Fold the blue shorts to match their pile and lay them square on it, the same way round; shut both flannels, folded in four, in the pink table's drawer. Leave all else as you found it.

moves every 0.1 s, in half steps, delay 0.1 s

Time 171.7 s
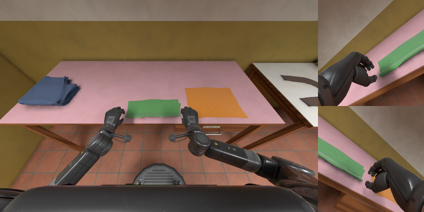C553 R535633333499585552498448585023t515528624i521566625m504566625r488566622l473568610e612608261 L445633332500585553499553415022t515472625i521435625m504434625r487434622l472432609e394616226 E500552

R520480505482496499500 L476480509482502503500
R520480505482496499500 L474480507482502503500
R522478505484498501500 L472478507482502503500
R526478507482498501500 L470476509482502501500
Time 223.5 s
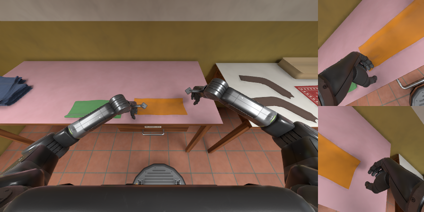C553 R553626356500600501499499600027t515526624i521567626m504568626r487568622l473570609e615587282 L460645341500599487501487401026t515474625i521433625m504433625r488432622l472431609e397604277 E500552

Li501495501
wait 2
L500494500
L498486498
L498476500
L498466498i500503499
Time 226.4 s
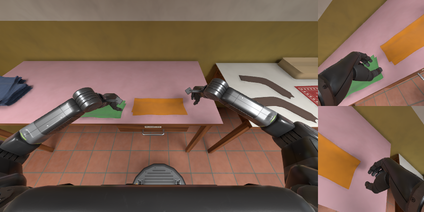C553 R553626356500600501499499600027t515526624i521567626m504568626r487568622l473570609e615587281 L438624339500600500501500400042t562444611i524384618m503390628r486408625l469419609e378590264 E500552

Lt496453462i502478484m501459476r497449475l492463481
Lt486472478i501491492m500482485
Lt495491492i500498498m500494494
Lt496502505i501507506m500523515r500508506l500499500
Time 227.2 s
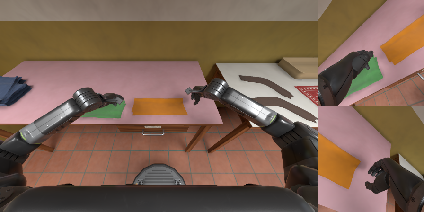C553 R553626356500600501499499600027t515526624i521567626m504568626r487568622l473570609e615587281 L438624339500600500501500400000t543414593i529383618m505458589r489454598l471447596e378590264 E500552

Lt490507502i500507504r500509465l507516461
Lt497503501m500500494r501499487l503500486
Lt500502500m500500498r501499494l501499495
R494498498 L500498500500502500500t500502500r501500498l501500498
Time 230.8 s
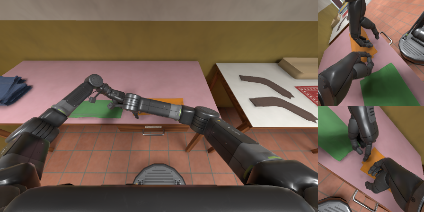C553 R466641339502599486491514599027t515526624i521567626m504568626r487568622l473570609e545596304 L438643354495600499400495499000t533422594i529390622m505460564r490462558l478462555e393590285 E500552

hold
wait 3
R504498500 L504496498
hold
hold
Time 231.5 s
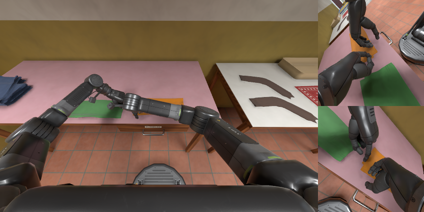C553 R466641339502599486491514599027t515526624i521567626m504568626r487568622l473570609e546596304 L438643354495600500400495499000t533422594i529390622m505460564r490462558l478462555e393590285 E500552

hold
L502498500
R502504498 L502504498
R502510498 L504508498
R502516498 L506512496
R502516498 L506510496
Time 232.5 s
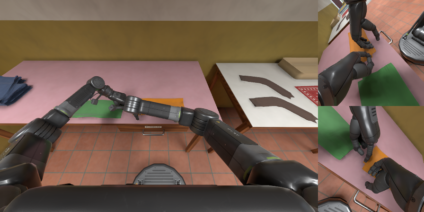C553 R466645339502599486491514599025t515526624i521566625m504567625r487568622l473570609e545598303 L439646354495600500400495499000t533422594i529390621m505460564r490462558l478462555e394592285 E500552

R502506496
R502504496i500502500
hold
L500502498
R504502498i500502501m500501500
hold
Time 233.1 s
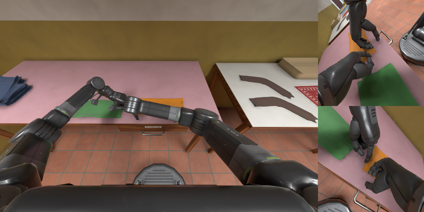C553 R466645340502599486491514599026t515526624i521566625m504567625r487568622l473570609e545598303 L439646354496600500400496499000t533422594i529390621m505460564r490462558l478462555e394592285 E500552

Ri501503501 L502502498i500501500
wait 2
R502502496
hold
R502502498i500504501
R502502500
R500502502
R500502504
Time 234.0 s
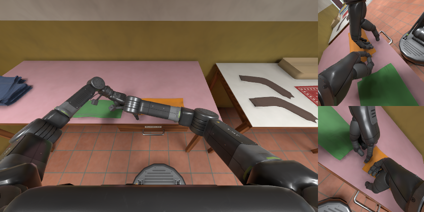C553 R466645340502599486491514599026t515526624i521566625m504568625r487568622l473570609e545597303 L439646354496600500400496499000t533422594i529390621m505460564r490462558l478462555e394592285 E500552

R500504504
R502502504
R502502504i500505501
R502502504
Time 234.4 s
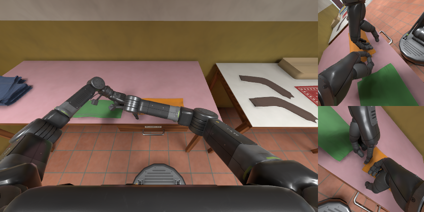C553 R465645341502599486491514599026t515526624i521566625m504568625r487568622l473570609e545597304 L439646354496600500400496499000t533422594i529390621m505460564r490462558l478462555e394592285 E500552

R502504506
R502502506i500506501
R502502504
R502504504i501506501
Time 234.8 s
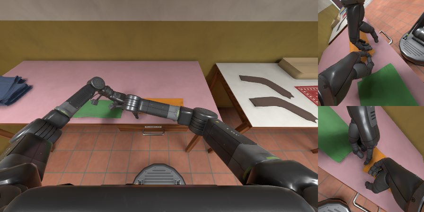C553 R465645342502599486491514599026t515526624i521567625m504568625r487568622l473570609e544597304 L439646354496600500400496499000t533422594i529390621m505460564r490462558l478462555e394592285 E500552

R502504504 Li500501501
R502502506
R500502504
R500502504
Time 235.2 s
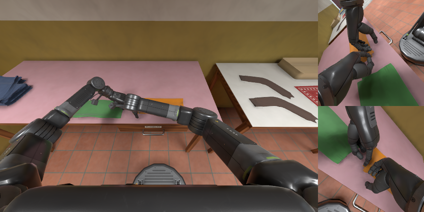C553 R465645343502599486491514599026t515526624i521567625m504568625r487568622l473570609e543596304 L440646354496600500400496499000t533422594i529390622m505460564r490462558l478462555e394592285 E500552

R502504504
R502502504
R502502504
R502504504
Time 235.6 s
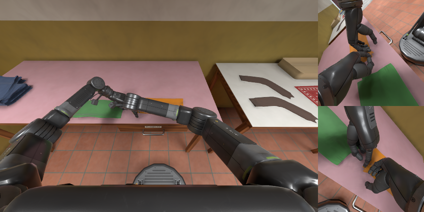C553 R465645344502599486491514599026t515526624i521568625m504568625r487568622l473570609e543596304 L440646354496600500400496499000t533422594i529390622m505460564r490462558l478462555e394592285 E500552

R502504504i500505502
R502502502
hold
hold
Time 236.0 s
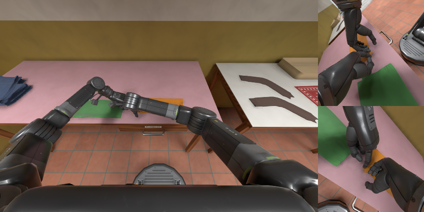C553 R464645345501599486491514599026t515526624i521567626m504568625r487568622l473570609e543596304 L440646354496600500400496499000t533422594i529390622m505460564r490462558l478462555e394592285 E500552

hold
L498492498
Ri500505500e502490506 L494480498502500504500i501501500
L488464501502498504500
R504500498e504482510 L484452499502496504500i500500499
R504488498e509474514 L470442493500488502500i499499500
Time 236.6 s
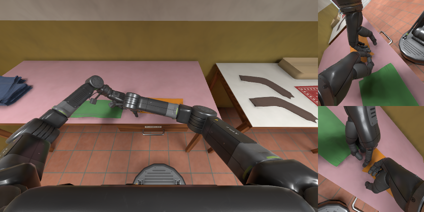C553 R464645344501599486491514599027t515526624i521568625m504568625r487568622l473570609e543594305 L438642354495600500400495498000t533422594i529391622m505460564r490462558l478462555e392590284 E500552

R506474498e511464520 L457434490500480500500
R506466498i500499500e509458522 L457442488500476498500
R506464496i500496499e511458522 L465456486500478498500
R512468495502500500500e515470515 L475468487500482498500
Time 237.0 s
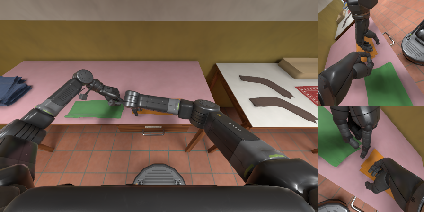C553 R465641344502599486491514599028t515526624i521571626m504568625r487568622l473570609e545586309 L430631351495600500401495485000t533422594i529390622m505460564r490462558l478462555e384585278 E500552

R516472495e520484507 L483476489500486498500
R522474493504500502500i500499500e522490505 L490480490500488498500
R528474493504500502500 L490482490500488500500
R536476490504500500500 L490482490500488500500
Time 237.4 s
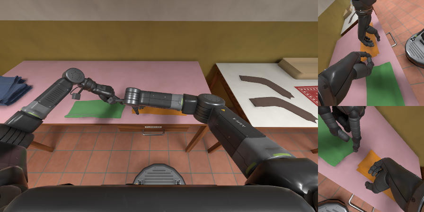C553 R468636344501599488491512599027t515526624i521568625m504568625r487568622l473570609e550584311 L427626349496600499403496475000t533422594i528390622m505460564r490462558l478462555e380583274 E500552

R542476490504500500500 L490482490500488500500
R549476488504500500500 L492484490500488498500
R555478487504500500500 L494486490502488498500
R561478485 L494486490502488500500
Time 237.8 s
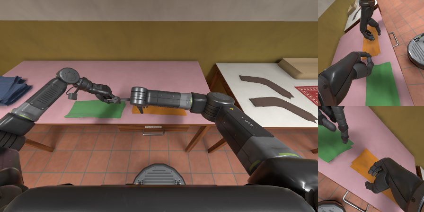C553 R477631342501600491491509599027t515526624i521568625m504568625r487568622l473570609e560583312 L424623348497600499406497467000t533422594i528390622m505460564r490462558l478462555e378581270 E500552

R567480485504500500500 L494486492500488500500
R573480483e570490491 L494488492500488500500
R577482482504500500500e575488486 L494490492500488500500
R585482480e581492478 L496490492500488500500
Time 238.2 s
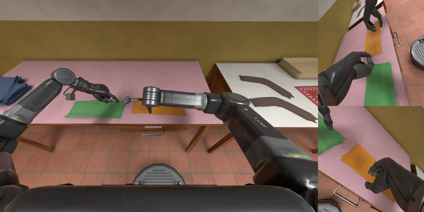C553 R491627340501600494491506599027t515526624i521568625m504568625r487568622l473570609e574581310 L423621346497600499409497459000t533422594i528390622m505460564r490462558l478462555e375580267 E500552

R589484480504500500500e583502468 L496492492500488498500
R595484480 L498492494500488498500
R599486477502500500500 L498492494502488498500
R607486477504500500500 L498492496502488500500
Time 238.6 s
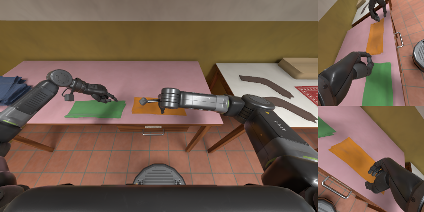C553 R509624338500600496491504599027t515526624i521568625m504568625r487568622l473570609e593581304 L422620345498600499413498451000t533422594i528390622m505460564r490462558l478462555e373578265 E500552

R609490475 L500494494500490500500
R603492477504500500500e593474432 L500496496500490500500
R593494480 L500498496500490500500
R573494485 L500498498500492500500
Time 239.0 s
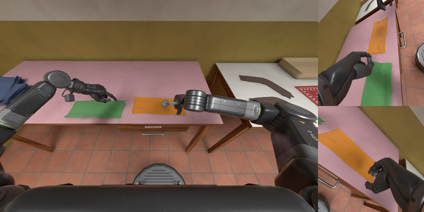C553 R529622335500600499491501600027t515526624i521568625m504568625r487568622l473570609e611577292 L421619345498600499417498445000t533422594i528390622m505460564r490462558l478462555e372578263 E500552

R553496487500500500500
R528498493 L500498498500498500500
hold
R502498500
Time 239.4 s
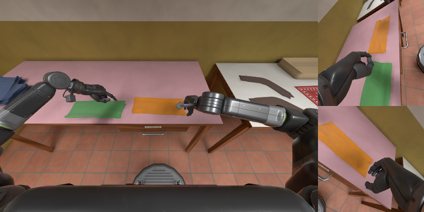C553 R539622333500600499491501600027t515526624i521568625m504568625r487568622l473570609e617575286 L421619345499600499418498442000t533422594i528390622m505460564r490462558l478462555e372577262 E500552

hold
hold
B500502500
B500509500
B500518500
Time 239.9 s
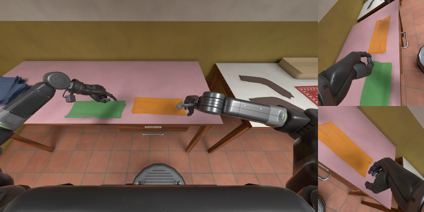C553 R539622333500600499491501600027t515526624i521568625m504568625r487568622l473570609e616575286 L420619345498600499418498442000t533422594i528390622m505460564r490462558l478462555e370577262 E500552

B499527500
B499536500
B499544501
B499551501
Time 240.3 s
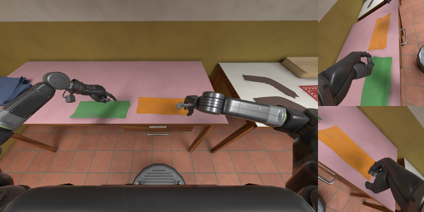C553 R538622333500600499491501600027t515526624i521568625m504568625r487568622l473570609e616575286 L420619345498600499418498442000t533422594i528390622m505460564r490462558l478462555e370577262 E500552

B498554500
B498558500
B498561500
B499561501
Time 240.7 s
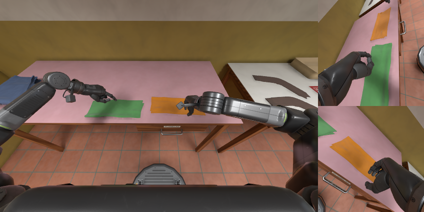C553 R539622333500600499491501600027t515526624i521568625m504568625r487568622l473570609e614575286 L421619345498600499418498442000t533422594i528390622m505460564r490462558l478462555e368577262 E500552

B499561501
B499558501
B498555500
B498549500
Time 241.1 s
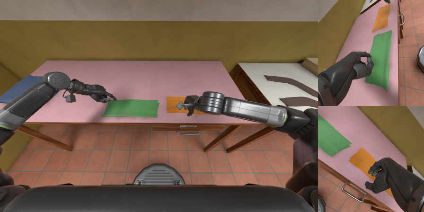C553 R539622333500600499491501600027t515526624i521568625m504568625r487568622l473570609e615575285 L421620345499600499418499442000t533422594i528390622m505460564r490462558l478462555e370577262 E500552

L506496498 B499543500
B499535500
B499526500
B500518500
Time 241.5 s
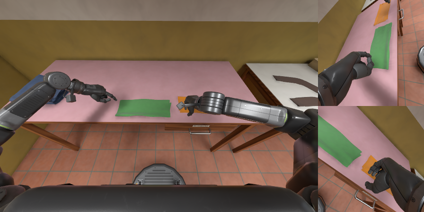C553 R540622333500600499491501600027t515526624i521568625m504568625r487568622l473570609e618575285 L422620345499600499418499442000t533422594i528390622m505460564r490462558l478462555e372577263 E500552

B500509500
hold
hold
hold
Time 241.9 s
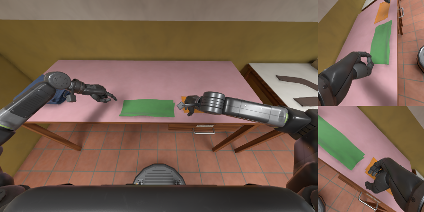C553 R539622333500600499491501600027t515526624i521568625m504568625r487568622l473570609e618575285 L421619345499600499418498442000t533422594i528390622m505460564r490462558l478462555e372577263 E500552

hold
hold
hold
hold
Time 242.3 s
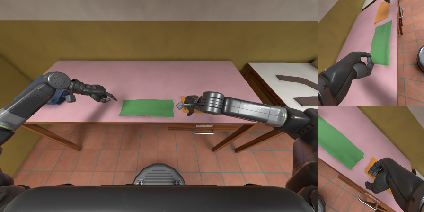C553 R539622333500600499491501600027t515526624i521568625m504568625r487568622l473570609e618575286 L421619345499600499418498442000t533422594i528390622m505460564r490462558l478462555e372577262 E500552

hold
hold
Rt508503500i501507501m500502501
Rt533519495i502524501m500517504r500508502l499502500
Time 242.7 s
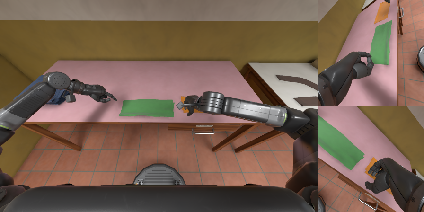C553 R539622333500600499491501600027t517527624i521569626m504568625r487568622l473570609e617575286 L421619345499600499418498442000t533422594i528390622m505460564r490462558l478462555e372577262 E500552

Rt548538482i503550491m500543503r498527502l496512499
Rt541553466i504559478m500568487r496554493l491530494
Rt512557457i504548472m501560477r496562477l490542483
Rt489543466i502525480m501536479r497542478l493535480
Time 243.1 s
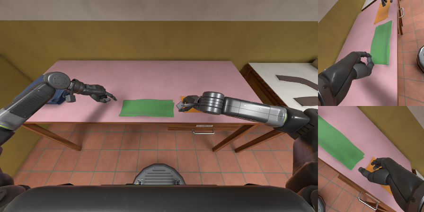C553 R539622333500600499491501600039t571581591i526633607m504636617r484622616l464600603e617575286 L421619345499600499418498442000t533422594i528390622m505460564r490462558l478462555e372577262 E500552

Rt492519484m500513489r499519486
Rt493505497i501500500m500500499
Rt495496506i501490510m500464519r501487510l500498501
Rt490488514i502483515m500412508r504434518l503472515
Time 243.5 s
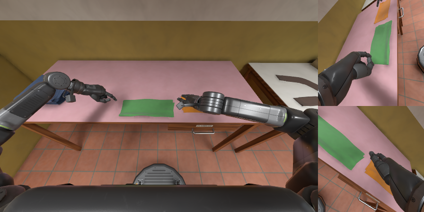C553 R539622333500600499491501600027t559601576i527641600m504646610r483641602l461619589e617575286 L421619345499600499418498442000t533422594i528390622m505460564r490462558l478462555e372577262 E500552

Rt483482516i502473519m501400464r507401485l512430504
Rt478483513m501435438r506420444l515425470
Ri500487507r503466442l510453452
Rt493495501i500494502
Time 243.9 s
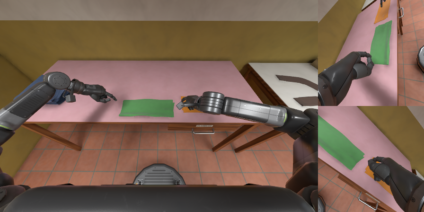C553 R539622333500600499491501600000t537582595i529614620m505539574r490536575l473539579e617575286 L421619345499600499418498442000t533422594i528390622m505460564r490462558l478462555e372577262 E500552

Rt498497500m500501495r500501492
Rt500498500l501501496
Rt500498500 Lt500503504m500500501
Lt498520520i497501501m500503514r500502505l501502502
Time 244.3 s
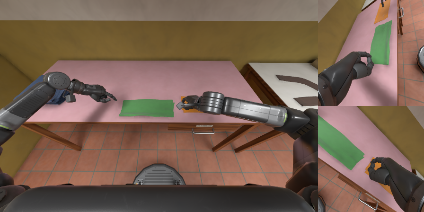C553 R539622333500600499491501600000t533579595i529610621m505540564r490537559l478537555e617575286 L421619345499600499418498442000t533422594i528390622m505460564r490462558l478462555e372577262 E500552

Lt493547531i495503502m500484546r499498536l502505516
Lt486570525i494504502m499456556r496465561l499489544
Lt487562511i495503502m499435541r498436553l493453550
Lt489545498m499450515r498440525l493431527
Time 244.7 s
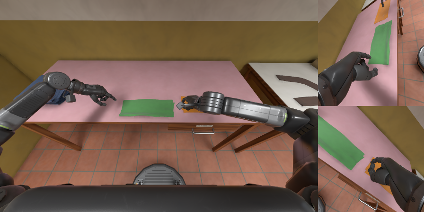C553 R539622333500600499491501600000t533578595i529610621m505540564r490537559l478538555e617575286 L421619345499600499418498442050t523479627i523393624m505434619r489447612l478462589e372577262 E500552

Lt494524495m499475501l496449504
Lt497511497m500491499r500485498l499477494
Lm500496500r500491498l500494497
Lr500494499l500495497
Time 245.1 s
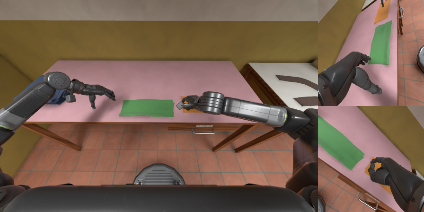C553 R539622333500600499491501600000t533578595i529610621m505540564r490537559l478538555e617575286 L421619345499600499418498442096t515512623i521396625m504395625r487397622l472400604e372577262 E500552

Lm500499500l500497499
Ll500499500
hold
Ll500499500
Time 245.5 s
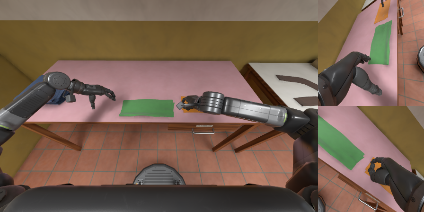C553 R539622333500600499491501600000t533578595i529610621m505540564r490537559l478538555e617575286 L421619345499600499418498442096t515512623i521396625m504394625r487393622l472397603e372577262 E500552

hold
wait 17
R502498504500496500500 L512498501500498500500t500494502i500502501m500502500r500502500l500502501
R504498510500490500500 L526498505500494500500t500488502i500507501m500507500r500508500l500506503
R509500518500482500500 L545498510500490502500t500485501i500512501m500512500r500512500l500510505
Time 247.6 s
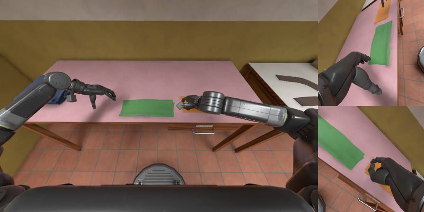C553 R539622334500600499488501599000t533578595i529610621m505540564r490537559l478538555e618574286 L423620346499600499419498441093t515506625i521399626m504396625r487396622l472401605e373578264 E500552

R509500522500476500500 L559498513500488502500t500489500i500511500m500512500r500511500l500511504
R511502527500472500500 L573500517498486502500t500492499i500509499m500512500r500511500l500512502
R509502532498468500500 L579502518498484500500t500490500i500509500m500512500r500512500l500511501
R509504532498466500500 L583502520498482500500t500487500i500511500m500512500r500512500l500512500
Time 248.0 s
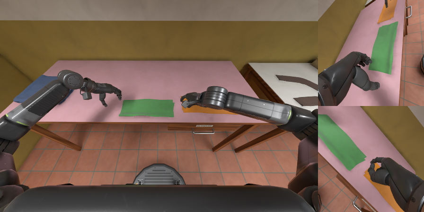C553 R540623340501600499469501595000t533578595i529610621m505540564r490537559l478538555e620572284 L436620350498600498425497433064t515492624i521413625m504413625r487412622l473417609e378582271 E500552

R509504532500466500500 L583506518500482502500t500488500i500512500m500512500r500512500l500512500
R509506532500466500500 L583506518500482502500t500490500i500511500m500512500r500512500l500510500
R507506532500466500500 L581508516498482502500t500491500i501511500m500512500r500512500l500504500
R505508530500466500500 L579508516498482502500t500498499i500503499m500501499r500507500
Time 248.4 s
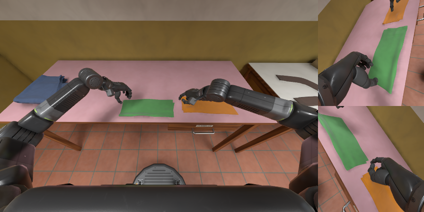C553 R541624347501600498447502585000t533578595i529610621m505540564r490537559l478538555e620571284 L452622354497600496435495425035t515478625i521428626m504428626r487428622l472429609e387587281 E500552

R503510530500466500500 L579510516500482502500t501485496i500509498m500504499r500504500l500501500
R503510528500466498500 L579510514500482500500t500497500i500503500m500503500r500502500
R503508528500466498500 L579512514500482500500t500493499i500504500m500503500
R503510528500466500500 L579512514500482502500t501483495i500510498m500506499
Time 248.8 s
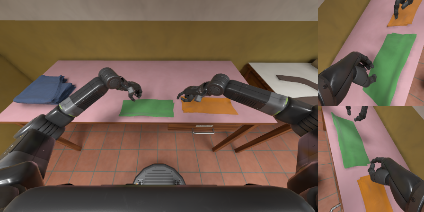C553 R542626353502600498429503570000t533578595i529610621m505540564r490537559l478538555e617570287 L468624359497600495445494417023t515471623i521434625m504432625r487432622l472430609e399592290 E500552

R503512528500466500500e483500523 L577512514498484502500t500499500i500501500m500501500
R501512528500466500500 L575514513498484502500t499508502i500496501
R501512528500466500500 L577516512500482500500e571506529
R501514526500466500500 L575514514500482500500
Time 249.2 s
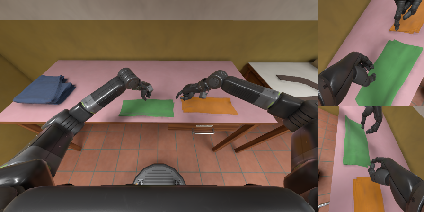C553 R542629359502600498415503552000t533578595i529610621m505540564r490537559l478538555e613571291 L483628363496600493455492411023t515471624i521434625m504433625r487432622l472430609e413594297 E500552

R501514526500464498500 L575514514500482502500
R499518526500464498500 L575520512498482502500
R497522526500464498500 L575522511496484502500
R497528526500464498500 L573528511496484500500
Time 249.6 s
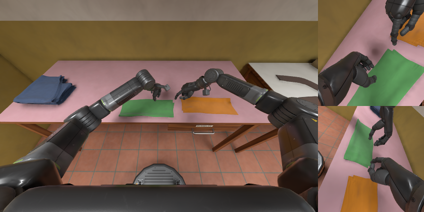C553 R542634365503600499404504529000t533578595i529610621m505540564r490537559l478538555e605574297 L498632367496599490467489406025t514473624i521433625m504433625r487432622l472430609e428595303 E500552

R495532526500464498500 L571530511496484500500
R495532522500468498500 L562532509498484500500
R493530518500470498500 L554528507498486502500
R495522512502478498500 L540522506498490502500
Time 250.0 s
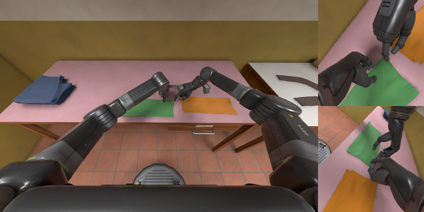C553 R541640370505600499400505507000t533578595i529610621m505540564r490537559l478538555e594578303 L511639369497599487477487404025t514473624i521433625m504433625r487432622l472430609e444595304 E500552

R494516508502484498500 L528514503500494500500
L512506501
R498500500500498500500
L498498498500500500500
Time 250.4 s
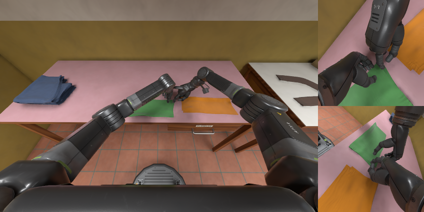C553 R541643371505600500400505500000t533578595i529610621m505540564r490537559l478538555e590579305 L515641370497599487480486403025t514473624i521433625m504433625r487432622l472430609e449595304 E500552

hold
hold
hold
hold
R494498496 L494498498
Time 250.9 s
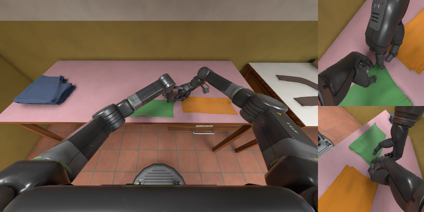C553 R541643371505600500400505500000t533578595i529610621m505540564r490537559l478538555e590579305 L515641370497599486480486403025t514473624i521433625m504433625r487432622l472430609e449595304 E500552

hold
hold
R498496498
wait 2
R498500498 L498500500
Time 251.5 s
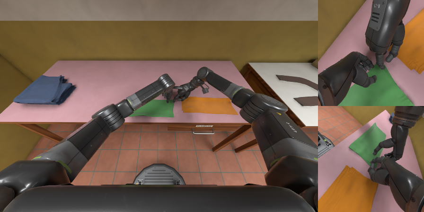C553 R540643371505600500400505500000t533578595i529610621m505540564r490537559l478538555e590579305 L515641370497599486480486403025t514473624i521433625m504433625r487432622l472430609e449595304 E500552

R498506498 L498508500
R496512498 L498514498
R496514500 L496516498
R496514500 L496516500
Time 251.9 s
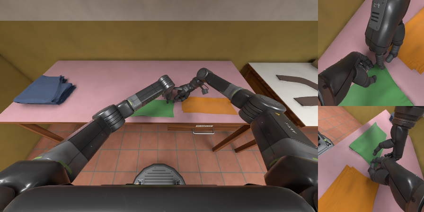C553 R540645371505600500400505500000t533578595i529610621m505540564r490537559l478538555e589580305 L515644370497599486480486403025t514473624i521433625m504433625r487432622l472430609e449596304 E500552

R498514498 L498516500
R498510498 L498512498
R498508498 L498510496
R498506498 L496506496
